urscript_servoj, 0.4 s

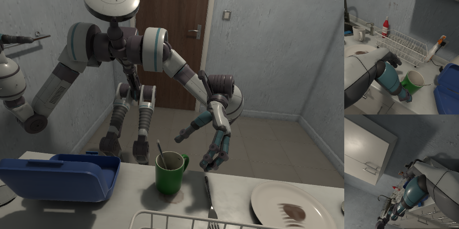R joints 65 26 19 136 81 -76 90, 589 -188 1174, 7 100 6, 100 -6 -5, 119, tips 21 -14 152, 30 130 154, 6 130 155. L joints 49 51 14 123 53 -72 75, 730 404 957, 48 -62 -63, -80 -60 -1, 108, tips 21 6 154, 30 -122 154, 6 -123 154. Torso joints 270. Camera 1205 375 1334, -87 -6 -49, -11 99 6
servoj([1.1409, 0.4561, 0.3336, 2.3815, 1.4057, -1.3251, 1.5655]) # right
rq_move(0) # right
set_thumb([0.021, -0.014, 0.152]) # right
set_index([0.030, 0.130, 0.154]) # right
set_middle([0.006, 0.130, 0.155]) # right
servoj([0.8545, 0.8886, 0.2396, 2.1497, 0.9188, -1.2575, 1.3116]) # left
rq_move(23) # left
set_thumb([0.021, 0.006, 0.154]) # left
set_index([0.030, -0.122, 0.154]) # left
set_middle([0.006, -0.123, 0.154]) # left
set_torso([0.270])

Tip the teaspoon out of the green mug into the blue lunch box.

servoj([0.8636, 0.8892, 0.2138, 2.1456, 0.9074, -1.2685, 1.3220]) # left
rq_move(22) # left
set_thumb([0.022, 0.006, 0.154]) # left
